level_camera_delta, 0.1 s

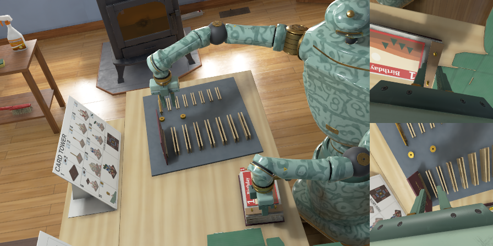R -239 1065 1282, -1 100 1, 100 1 1, 28. L 76 1186 820, -1 100 0, 2 0 -100, 25. Base. Camera 1257, -11 67 73, 99 16 0

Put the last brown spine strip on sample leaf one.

L500502500500500500475 B500500500
